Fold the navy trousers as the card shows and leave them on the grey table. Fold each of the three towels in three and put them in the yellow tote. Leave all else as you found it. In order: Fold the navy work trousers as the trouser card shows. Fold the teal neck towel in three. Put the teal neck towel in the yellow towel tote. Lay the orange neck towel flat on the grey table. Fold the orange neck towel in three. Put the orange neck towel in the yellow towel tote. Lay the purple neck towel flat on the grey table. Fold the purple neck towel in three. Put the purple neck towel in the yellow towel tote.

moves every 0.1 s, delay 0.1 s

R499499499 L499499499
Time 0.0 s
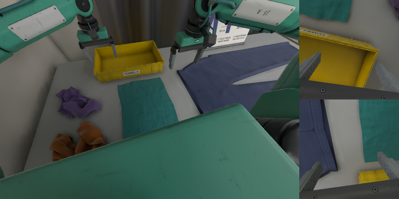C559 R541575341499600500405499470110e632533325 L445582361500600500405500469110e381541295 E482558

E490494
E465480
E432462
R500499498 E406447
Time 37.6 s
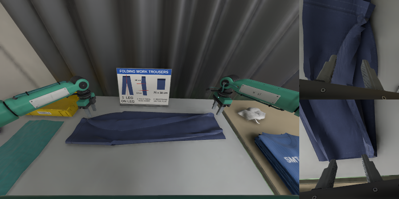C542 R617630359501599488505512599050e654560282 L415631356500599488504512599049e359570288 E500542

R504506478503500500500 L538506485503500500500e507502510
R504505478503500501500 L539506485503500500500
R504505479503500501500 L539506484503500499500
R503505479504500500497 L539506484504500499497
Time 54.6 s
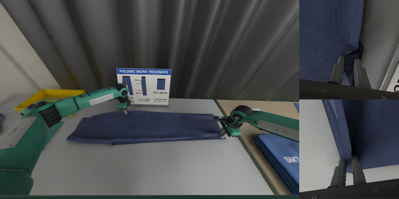C542 R620653332500600500504500600026e663564257 L457653381500600499504501600039e392583316 E500542

hold
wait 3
R499496499 L499497499
R499491499 L499492499
R499484500 L499484499
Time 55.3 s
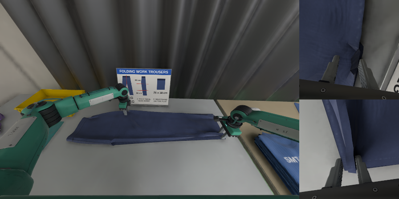C542 R620652332500600500504500600026e663564257 L457652381500600499504501600039e392582316 E500542

R499477500 L499477498
R499477501501497500503 L498474497500498500500
R499483502500492500500 L496475495500493500500
R499489504500487500506 L493479493500488500503
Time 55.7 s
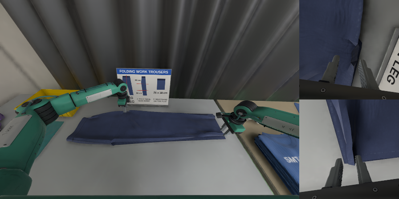C542 R620644333500600500498500600029e664562255 L457642380500600499500501600039e390578316 E500542

R500491505500485499500 L487481491500485500500e487490494
R500492506500484499500 L481482488500484500503
R499493506500484500500 L476484485500484500500
R499494507500484500505 L473486483500485500500
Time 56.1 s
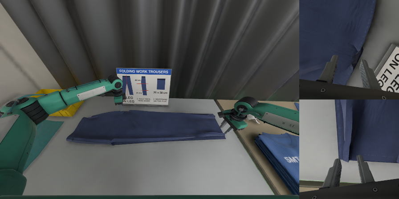C542 R620640336500600500475500597032e663562257 L450634375500600500477500597044e382574312 E500542

R500494508500485500500 L470487482500485500500
R500495508500485500503 L469489483500484500504
R500496508500484500500 L469491483500484500500
R500497508500484500503e498496510 L470494483500484500500
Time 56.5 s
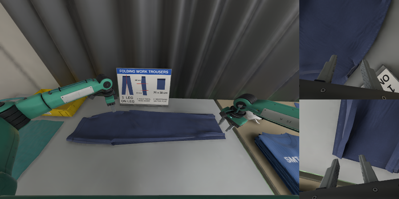C542 R621639339500600500453500588040e663562259 L437629368500600500455500589048e371573302 E500542

R500498507500485500500 L472495484500484500500
R500498507500485500500 L475497486500485500500
R500499506500484500500 L476498487500485500500e485494483
R500499506501484500503 L477498488500484500503e486495483
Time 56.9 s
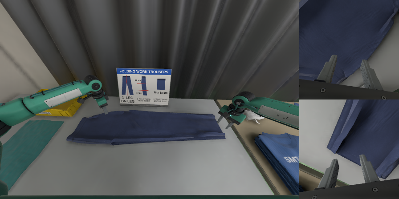C542 R621638343500600500431500573046e662561262 L425628361500600500433500574048e363571293 E500542

R500499507501485501500 L477497488500484500500
R500499506500485501500 L477498488500484500500
R500500506500484501500 L476499488500484500500
R500501506501484501503 L477499488500485500500
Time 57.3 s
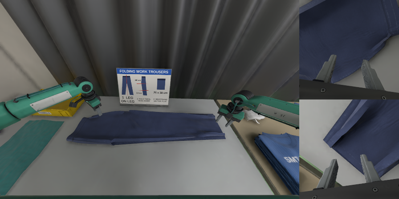C542 R621639346499600500418499557046e661561265 L416628357500600500419499558051e357570285 E500542

R500501506501485501500 L477498488500485500500
R499501505500485501500 L477498488500484500503
R499502505500485501500 L477499489500484500500
R500503506501485501503 L477499490500484500500
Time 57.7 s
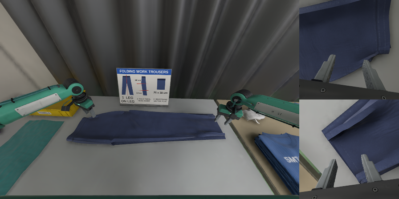C542 R621640349497600500406497534052e661562267 L405627352500600500406500535054e352569276 E500542

R500503505501484501500 L477499490500484500500
R500503505500484501500 L477499489500485500500
R500504505500485500500 L478499490500485500500
R500504505501486500500 L479499491500485500500
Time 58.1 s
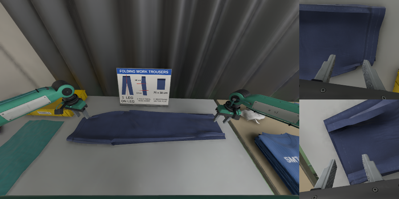C542 R621642351496600500401496514052e660563269 L396627348500600500401500515054e348568268 E500542

R500504504501488501500 L482499492500488500500
R500503503500491501503 L486499494500491500500
R500502501500494500500 L491499496500494500500
R500501501500497500500 L495499497500496500500
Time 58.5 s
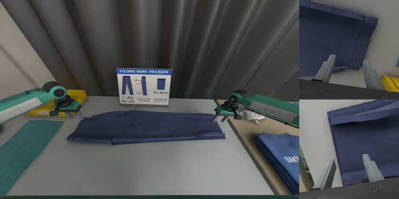C542 R621643353495600500400495499055e659564271 L390627346500600500400500499054e347567264 E500542

hold
R500499499
R500499499501500500500
hold
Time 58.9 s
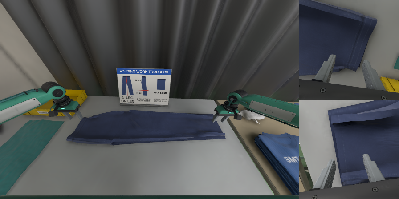C542 R621643353495600500400495499055e659564271 L390627346500600500400500498054e347567263 E500542

hold
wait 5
R502502499500501500500
R504507499500502500500
R505511499500503500500
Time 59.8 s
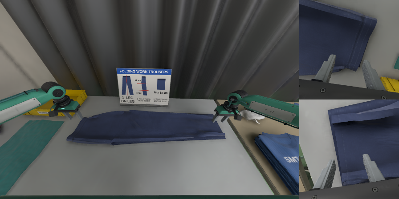C542 R622645353495600500400495500055e659564271 L390627346500600500400500499054e347567263 E500542

R504514500500503500500e498500505
R502515500500503500500
R501515500
R501513499
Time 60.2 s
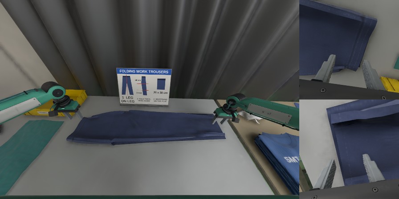C542 R623651354495600500400495504055e658565272 L390627346500600500400500499054e347567263 E500542

R501509498500500500500 L501499499
R500505498
hold
hold
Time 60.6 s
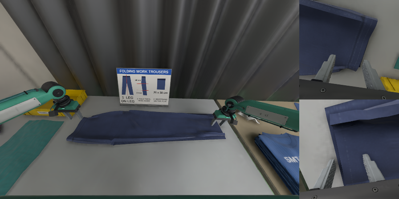C542 R623654353495600500400495504055e658566273 L390627346500600500400500499054e347567263 E500542

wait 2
R500501499
R500502499
R500502499
R500502500
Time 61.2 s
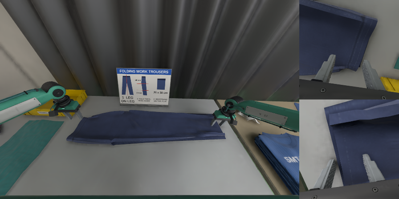C542 R623655353495600500400495504055e658566273 L390627346500600500400500499054e347567263 E500542

R500503499
R499503499
hold
R500502499
